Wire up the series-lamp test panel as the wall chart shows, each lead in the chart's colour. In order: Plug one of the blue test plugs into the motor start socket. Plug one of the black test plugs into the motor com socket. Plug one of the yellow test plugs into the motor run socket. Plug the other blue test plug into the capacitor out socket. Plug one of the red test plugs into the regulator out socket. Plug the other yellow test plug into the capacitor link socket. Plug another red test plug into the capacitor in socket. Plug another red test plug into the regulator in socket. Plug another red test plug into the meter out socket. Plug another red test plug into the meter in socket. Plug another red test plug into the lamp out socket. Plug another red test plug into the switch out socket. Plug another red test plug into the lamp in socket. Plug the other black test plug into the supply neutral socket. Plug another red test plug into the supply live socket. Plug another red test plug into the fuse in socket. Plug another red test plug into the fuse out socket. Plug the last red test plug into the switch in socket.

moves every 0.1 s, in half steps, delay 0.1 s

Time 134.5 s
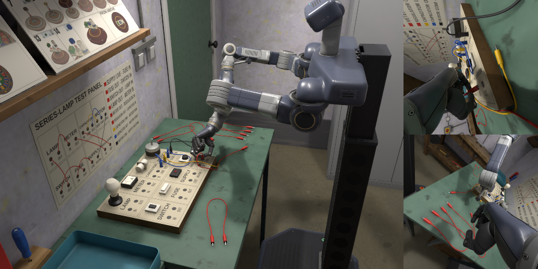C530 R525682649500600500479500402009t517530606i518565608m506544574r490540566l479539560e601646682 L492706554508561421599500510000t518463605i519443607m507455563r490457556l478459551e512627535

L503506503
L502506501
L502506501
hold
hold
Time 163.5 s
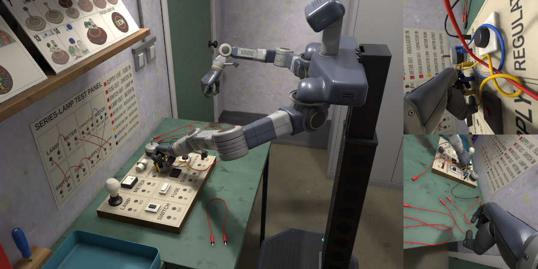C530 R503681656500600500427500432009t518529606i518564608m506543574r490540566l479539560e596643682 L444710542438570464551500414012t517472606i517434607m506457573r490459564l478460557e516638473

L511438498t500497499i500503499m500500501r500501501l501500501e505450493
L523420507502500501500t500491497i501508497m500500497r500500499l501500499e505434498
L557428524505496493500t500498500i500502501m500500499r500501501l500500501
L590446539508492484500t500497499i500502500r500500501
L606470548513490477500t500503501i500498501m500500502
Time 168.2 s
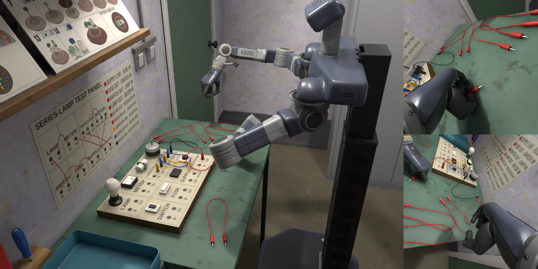C530 R503682657500600500427500432009t518529606i518564608m506543574r490540566l479539560e596643682 L524723580500600500576500435000t518464605i519443607m506457567r490460559l479460554e513658491

L501490498
L503492499
Lm500499498r499499499l500499499
hold
hold
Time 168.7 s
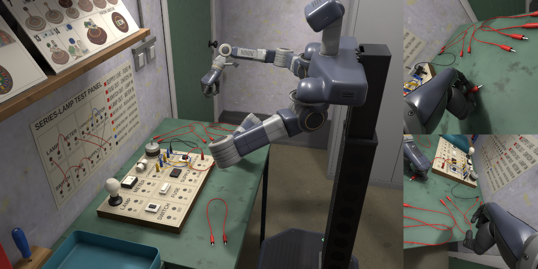C530 R503682656500600500427500432009t518529606i518564608m506543574r490540566l479539560e596643682 L523721580500600500576500435000t518464605i519444607m506456564r490458557l478459552e513658491

L499482497m500499499r500499499l500499499
L496460494
L485432488e491450484
L471414480499500502500
L451410470494502504500
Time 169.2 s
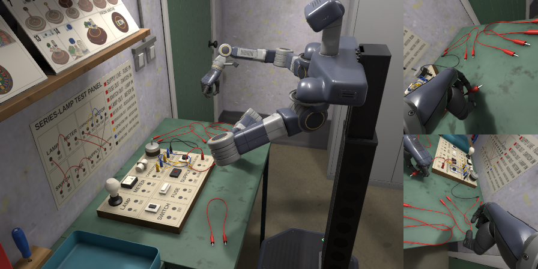C530 R503682656500600500427500432009t518529606i518564608m506543574r490540566l479539560e596643682 L521710579500600500576500435000t518464605i519444607m506455562r490458556l478458551e512648487

L432418459491504507500
L418432451486506514500e513424451
L412446446480506518500
L408458445477508521500
L404470443477508521500
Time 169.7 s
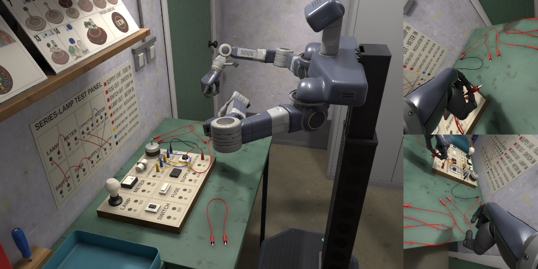C530 R503682656500600500427500432009t518529606i518564608m506543574r490540566l479539560e596643682 L499691566488598487573500431000t518464605i519444607m506455562r490458556l478458551e515630475

L400480442478508524500e517468472
L397488438478508524500e516470481
L397496438477508525500e512478485
L397504438477508525500
L399512439479508526500
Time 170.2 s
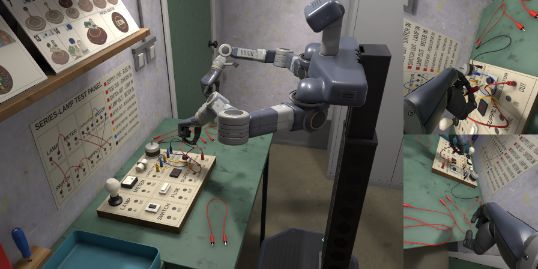C530 R503681656500600500427500432009t518529606i518564608m506543574r490540566l479539560e596643682 L470688550465588469567500426000t518464605i519444607m506455562r490458556l478458551e519624470

L401518440478510528500
L406526444478510528500e499518497
L411534448478508528500
L422540457482508525500
L437546464486508518500
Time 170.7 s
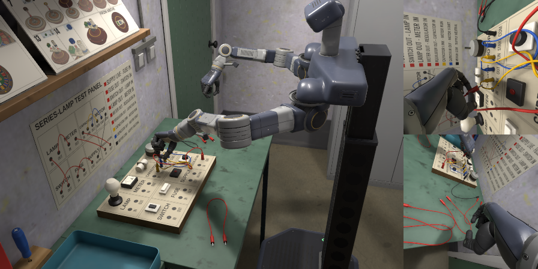C530 R503682656500600500427500432009t518529606i518564608m506543574r490540566l479539560e596643682 L443694534443569456561500421000t518464605i519444607m506455562r490458556l478458551e519630469

L456550474493504512500
L474550485497502507500
L491540496t501486492i503514492r500499500e497536507
L500526500e497520507
L504512501e499510504
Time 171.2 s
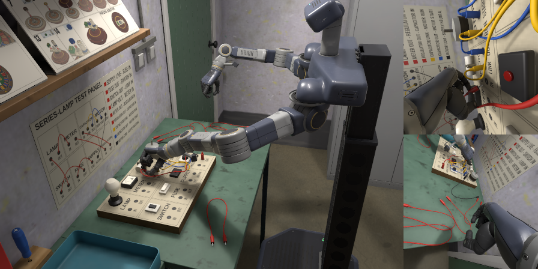C530 R503681656500600500427500432009t518529606i518564608m506543574r490540566l479539560e597643682 L433705529436562454559500419000t518464605i519444607m506455562r490457556l478458551e518640470

Le499506504
L504502501
hold
hold
L506496502
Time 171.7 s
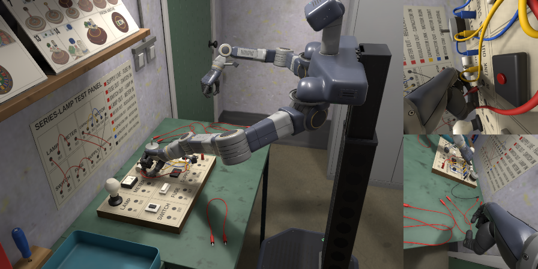C530 R503682656500600500427500432009t518529606i518564608m506543574r490540566l479539560e597642682 L433706529436562454559500419000t517464605i519444607m506455562r490457556l478458551e518641470

L506492502
L506492507
L505496509499500502500
L504500506
L504502500
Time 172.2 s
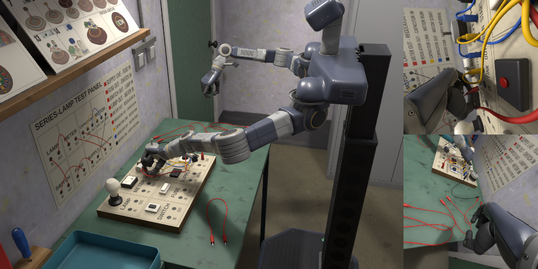C530 R503682656500600500427500432009t518529606i518564608m506543574r490540566l479539560e597642682 L434706531436562454559500419000t517464605i519444607m506455562r490457556l478458551e518641471

L507502498
L509504499
L509506499
L504506500
hold
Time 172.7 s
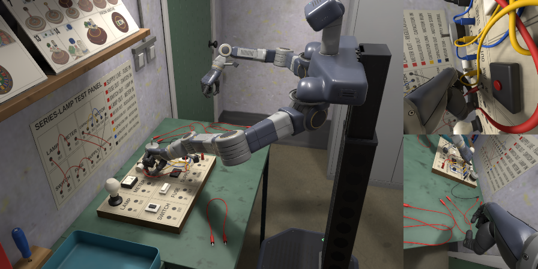C530 R503681656500600500427500432009t518529606i518564608m506543574r490540566l479539560e597642682 L435707531436561454559500419000t517464605i519444607m506455562r490457556l478458551e518642470

hold
L504502501
hold
hold
L507500503t502488495i502512493
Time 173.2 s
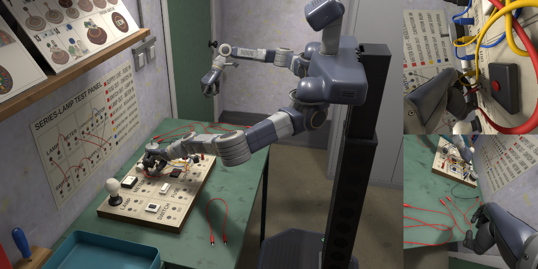C530 R503682656500600500427500432009t518529606i518564608m506543574r490540566l479539560e597642682 L435707531436561454559500419000t517463605i519444608m506455562r490457556l478458551e518642470

L513498505501500498500t502490496i502511494
L516496508504500495500
L519496507505500493500i499510495
L519496507506500491500t503491495e497484501
L518500509509500488500t503491496e497482501
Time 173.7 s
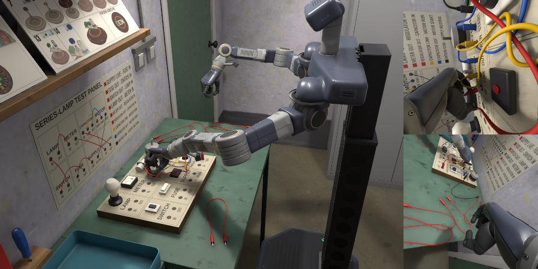C530 R503682656500600500427500432009t518529606i518564608m506543574r490540566l479539560e597643682 L438706532438565455559500419000t516463606i519443609m506455562r490457556l478458551e518640470

L514502508
L508502501501500496500
hold
hold
Lt503490495i500511493m500500501
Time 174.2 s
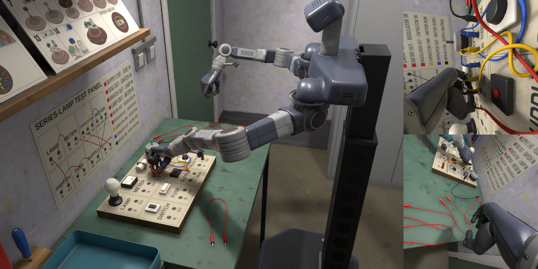C530 R503682656500600500427500432009t518529606i518564608m506543574r490540566l479539560e596643682 L440706534442569458559500419000t516464606i521443609m506455562r490457556l478458551e518638470

L503506497t503484491i501517489r500500501l501501501
L505510498t504479487i503521484
L505514498
L504516495r500500499l500500499
L504516495i505522484
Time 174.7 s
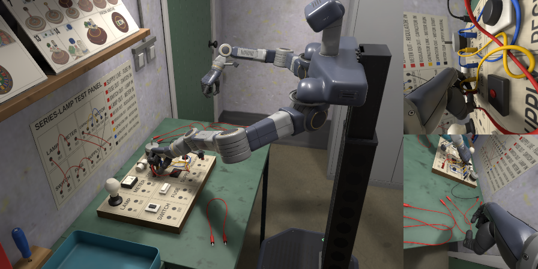C530 R503682656500600500427500432009t518529606i518564608m506543574r490540566l479539560e596643682 L441708534441569458559500419000t515463606i518442609m506455563r490457557l479459552e518640470

L507518494
L504520495501500498500
L504520495
L504520495
L501516496
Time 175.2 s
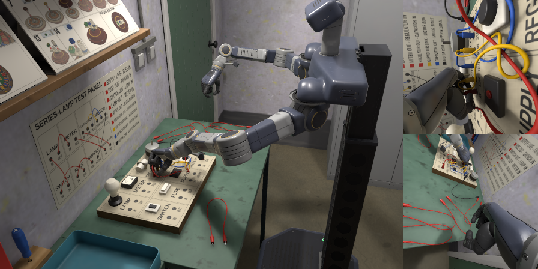C530 R503682656500600500427500432009t518529606i518564608m506543574r490540566l479539560e596643682 L441710534441569459558501419000t514463606i518442609m506455563r490457556l478458551e518642470

L501518496499500497500
L501520496500500496500
hold
hold
hold
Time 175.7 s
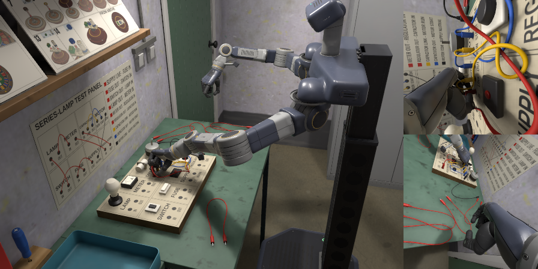C530 R504681656499600500427500432009t518529606i518564608m506543574r490540566l479539560e596643682 L441710534442570459558501419000t514463605i518442609m506455563r490457556l478458551e518642470

hold
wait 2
L501508496t506481489i505521485
L501498496498500499500t505489494i503512491m500501503r500502502l501501503
L501496498t504501499i501500496m500502508r500502506l501502507
Lt503507502i499493498m500500508r500502509l500501505
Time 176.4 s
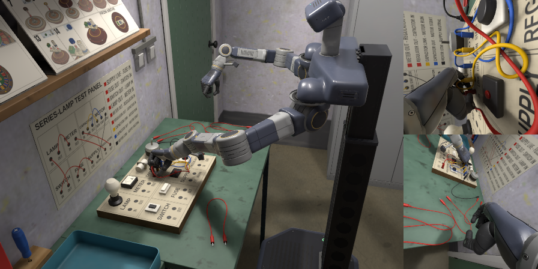C530 R503682656500600500427500432009t518529606i518564608m506543574r490540566l479539560e596643682 L441710534442570458558500419000t515463605i520442609m506456565r490458557l479459552e518641470

Lt502508503i498492499m500500506l500501503
L503496497t501508503i498494501m500500505r500500504l500500502
L504480495t501505500m500500503
L503460493t501503499m500500503l500500502
Re496502499 L507440494501498498500i500501500m500500501e502450494
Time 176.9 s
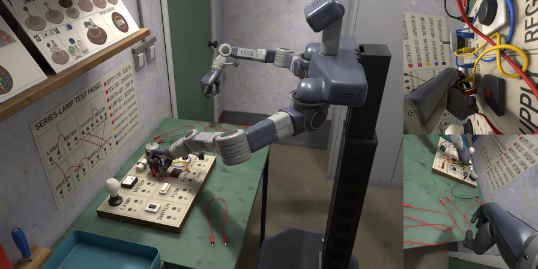C530 R503681656500600500426500432009t518529606i518564608m506543574r490540566l479539560e596643682 L441707534442570458558500419012t518473607i517435608m506456574r490460566l478460558e519638469

L512428496503498497500t500500499e503438497
L521436495508496490500t499498500m500500499
L530452495514494482500
L539462494522492472500t500498500
L544468492528488466500
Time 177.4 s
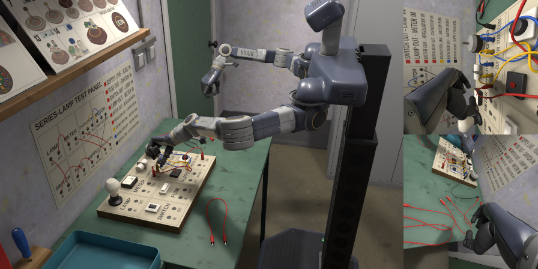C530 R503681656500600500427500432009t518529606i518564608m506543574r490540566l479539560e596643682 L447692533451579462561500421011t517472607i518435608m506457574r490459566l478461559e523623465

L544470492531488465500e528492468
L543472493531488465500e527514463
L542472493530488467500e522518472
L537474493529490469500e520516476
L530480495528490472500e516520481
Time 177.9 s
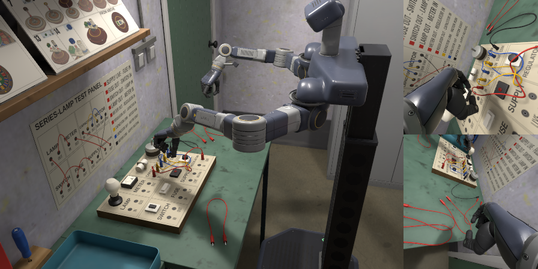C530 R503681656500600500427500432009t518529606i518564608m506543574r490540566l479539560e596643682 L459685532483597484570500428010t518471606i518435608m506457574r490459566l478461559e530624456

L526484495525492475500e512520485
L521488495517494483500
L517490496511496489500
L511494500
hold
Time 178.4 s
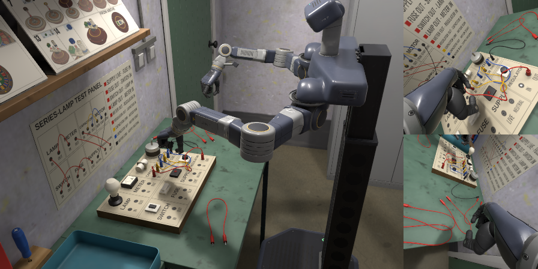C530 R503681656500600500427500432009t518529606i518564608m506543574r490540566l479539560e596643682 L465681531500600500574500432010t518471606i518435608m506457574r490459566l478461559e534627452

hold
L503500499
hold
B501502500
B502510500
B505522500
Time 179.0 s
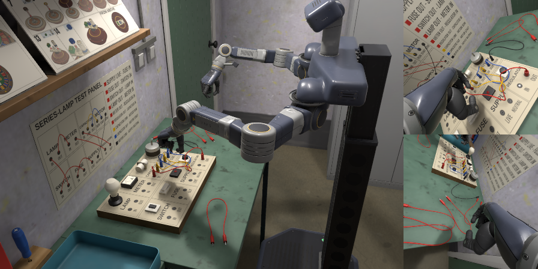C530 R503682656499600500427499432009t518529606i518564608m506543574r490540566l479539560e595643681 L465681531500600499574500432010t518471606i518435608m506457574r490459566l478461559e533627451

B508534500
B510543500
B511551500
B513557500
R504498501500502500500 B514561500
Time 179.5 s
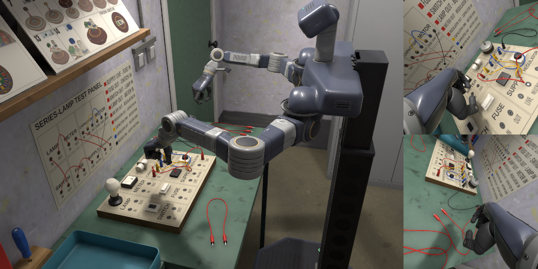C530 R490682633500600500427500432009t518529606i518564608m506543574r490540566l479539560e583643659 L452681508500600500574500433010t518471606i518435608m506457574r490459566l478461559e520627429

B514562500
B514562500
B514560500
B513556501
B511549501
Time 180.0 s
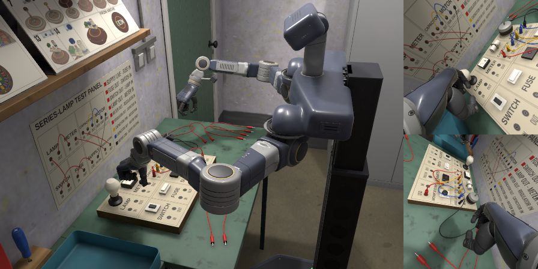C530 R472681603500600500426500433009t518529606i518564608m506543574r490540566l479539560e566643629 L435682478500600500574500432010t518471606i518435608m506457574r490459566l478461559e503627400

R506500502 B509541500
B507531500
B504520500
hold
hold
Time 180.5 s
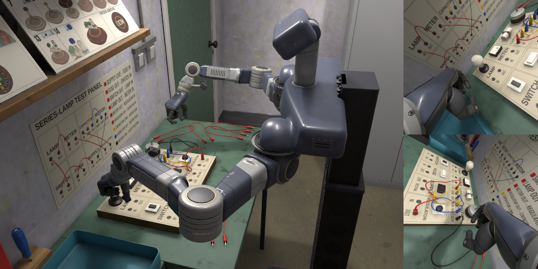C530 R465681590500600500426500433009t518529606i518564608m506543574r490540566l479539560e559643616 L427682465500600500574500432010t518471606i518435608m506457574r490459566l478461559e496627386

hold
hold
hold
hold
hold
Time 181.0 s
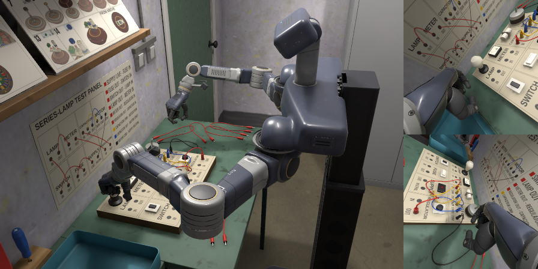C530 R466682591500600500426500433009t518529606i518564608m506543574r490540566l479539560e559643617 L428681466500600500574500433010t518471606i518435608m506457574r490459566l478461559e496627387

hold
hold
R515500506500504500500
R529504514502508501500
R549514534502512501500
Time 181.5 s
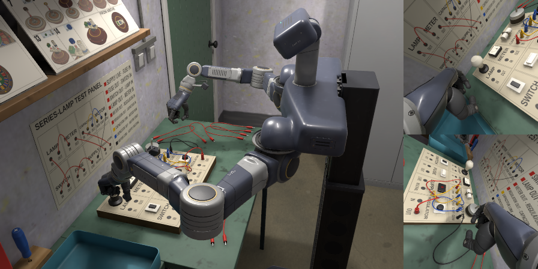C530 R468682592500600501424500435009t518529606i518564608m506543574r490540566l479539560e562644617 L428681466500600500574500432010t518471606i518435608m506457574r490459566l478461559e496627387

R566524552500516500500e572518507
R577532562498518499500e583522502
R580540566498518499500e583524496
R578548565500518500500
R575556561500516500500
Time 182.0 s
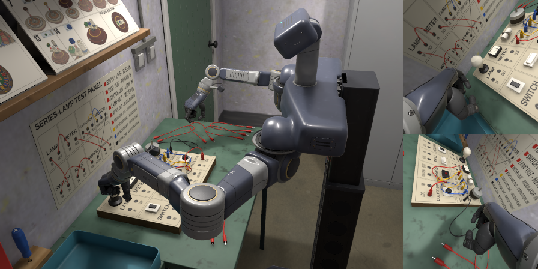C530 R488692609499600500414500448009t518529606i518564608m506543574r490540566l479539560e585650617 L428681466500600500574500432010t518471606i518435608m506457574r490459566l478461559e496627387

R568566557500516500500
R560572549500514500500e549536478
R544572536501508498500e531530482
R528566522501504498500e514528486
R513550510
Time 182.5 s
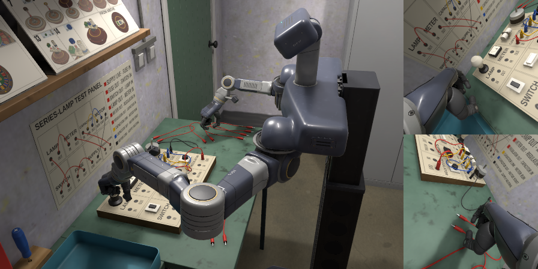C530 R502711620500600500410500457009t518529606i518564608m506543574r490540566l479539560e597661611 L428681466500600500574500433010t518471606i518435608m506457574r490459566l478461559e496627387

R506532502
R503514499
hold
hold
hold
R493510495500498500500
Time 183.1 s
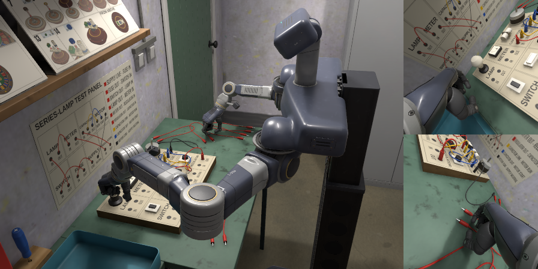C530 R502715621500600500410500457009t518529606i518564608m506543574r490540566l479539560e597663610 L428681466500600500574500433010t518471606i518435608m506457574r490459566l478461559e496627387

R487524490500496500500
R490528492
R499526497
R503520499
R503512499
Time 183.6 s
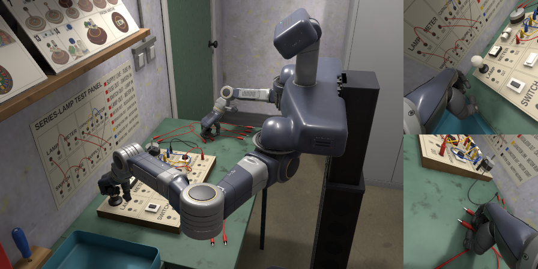C530 R500722620500600500410500456009t518529606i518564608m506543574r490540566l479539560e595666609 L428681466500600500574500433010t518471606i518435608m506457574r490459566l478461559e496627387

hold
hold
hold
Rt500505500i501496500
hold
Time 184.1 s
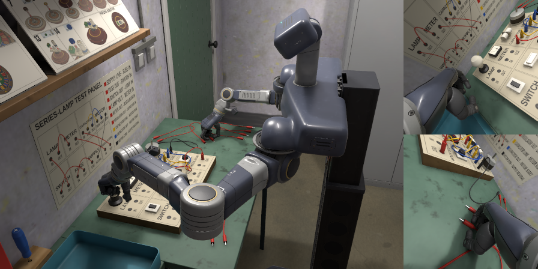C530 R500723620500600500410500456008t518530606i518564607m506543574r490540566l479539560e595667609 L428681466500600500574500433010t518471606i518435608m506457574r490459566l478461559e496627387

Ri500496501
Ri500496501
Rt500501500i500496501
R502502501t500502500i501495500
Rt500501499i500498499l500500499
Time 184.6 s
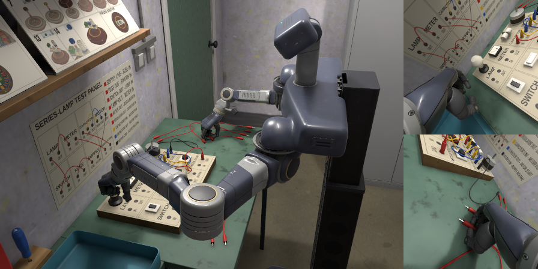C530 R500722620500600500410500456001t518534607i518558608m506543574r490540566l479539560e595667609 L428681466500600500574500433010t518471606i518435608m506457574r490459566l478461559e496627387

Rt501507496i501493496m500500497r500500497l500500498
Rt501512493i502489493l501500497
Rt502513492i503488493m500500497r500500497
Rt502514493i503487494m500500497r500500497l501501497
Ri503487493m500500497r500500497
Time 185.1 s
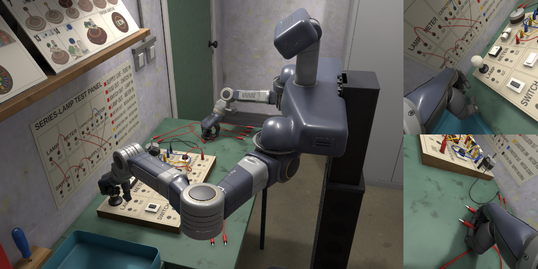C530 R500723620500600500410500456000t518536605i519557607m506543570r490540563l479540556e595667609 L428681466500600500574500433010t518471606i518435608m506457574r490459566l478461559e496627387

R503490499m500500497r500500497l500500498
R501474496m500500497r500500497l500500498e502484507
R499450487501500503500e507474509
R495426470505502504500m500500497r500501497l500501498e511464511
R490422453511504504500
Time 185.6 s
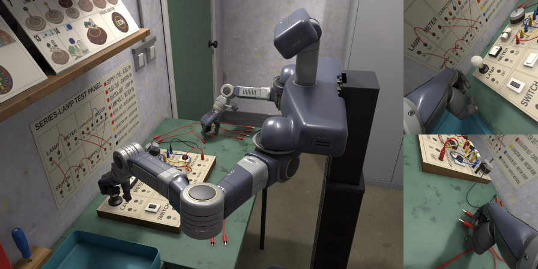C530 R499713617499600502410500456000t518536605i519557607m507543566r490540558l479540553e597662611 L428681466500600500574500432010t518471606i518435608m506457574r490459566l478461559e496627387

R488436442519508507500
R489454440524510509500m500501498r500501499l500501499
R490468443527510513500
R489476446527510513500e502480505
R490482449523510511500r499501499l500500499
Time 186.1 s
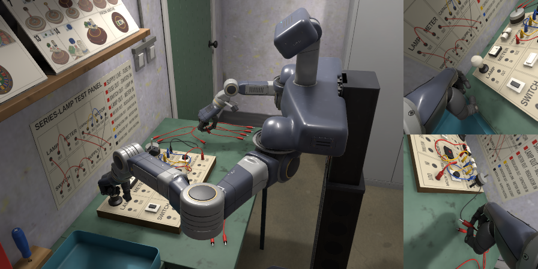C530 R496701603491597525407500464000t518536605i519557607m507544563r490542557l478542551e600655612 L428681466500600500574500432010t518471606i518435608m506457574r490459566l478461559e496627387

R491488451522508509500
R490492453520508508500
R490494453521508506500
R490494453523508507500
R490496453525508508500e438526504
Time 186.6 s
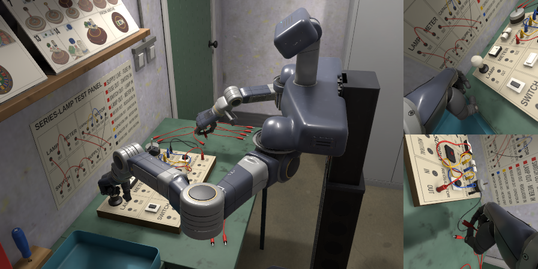C530 R492698590487589545404500471000t518536605i519557607m507544563r490542556l478542551e592659613 L428681466500600500574500433010t518471606i518435608m506457574r490459566l478461559e496627387

R491498451525510508500e426526503
R490500449526510506500
R489504446528510506500
R488506444529512507500
R488508442532512506500
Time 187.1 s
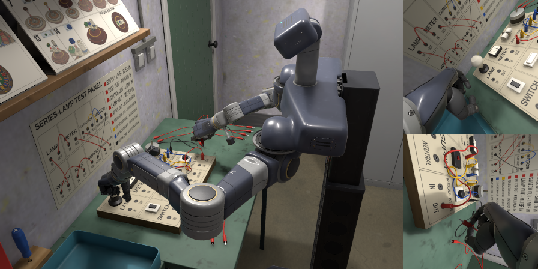C530 R489698577487574566402500481000t518536605i519557607m507544563r490542556l478542551e567667611 L428681466500600500574500433010t518471606i518435608m506457574r490459566l478461559e496627387

R490512444532510506500
R491516447528510505500
R493520452523508502500
R495524457516506502500
R495524468510504502500t502514492i503486492m500501500r500501500e456514464
